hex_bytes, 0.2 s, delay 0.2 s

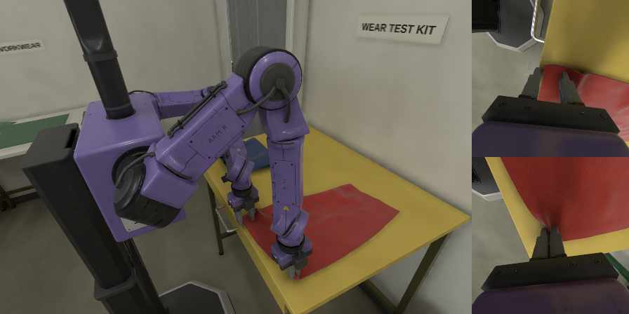R 111 647 411, 10 99 4, 90 -10 42, 7. L -16 644 616, 2 100 1, 88 -2 48, 38. Base. Camera 1502, -4 53 85, 100 8 0

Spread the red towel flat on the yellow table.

800800800800800800E9C80381680B800800800A5D800800800
